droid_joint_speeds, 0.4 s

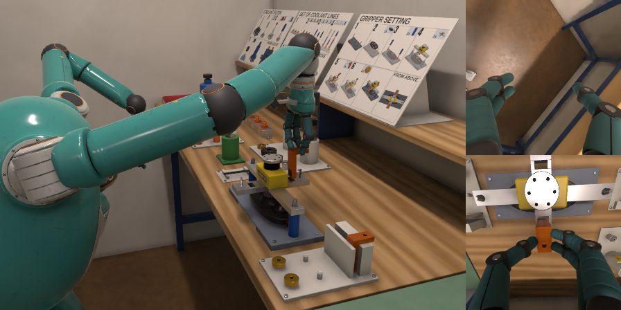R joints 123 40 -72 49 -82 106 128, 623 -121 1074, 0 0 -100, 0 100 0, 19, tips 0 -17 145, 12 19 147, -12 19 147. L joints 82 125 -91 131 -111 56 77, 325 533 856, 18 30 -94, 74 58 33, 94, tips 0 56 146, 12 -54 147, -12 -55 147. Torso joints 422. Base. Camera 178 -997 1417, 28 89 -35, 95 -30 -1

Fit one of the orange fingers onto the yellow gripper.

[-0.04, -0.01, 0.03, -0.09, 0.06, 0.01, -0.06, 0.97, 0.000, 0.000, 0.000, 0.000, 0.000, 0.000, 0.000, 0.000, 0.000, 0.00, 0.00, 0.00, 0.00, 0.00, 0.00, 0.00, 0.25, 0.000, 0.000, 0.000, 0.000, 0.000, 0.000, 0.000, 0.000, 0.000, 0.000, 0.000, 0.000, 0.000]
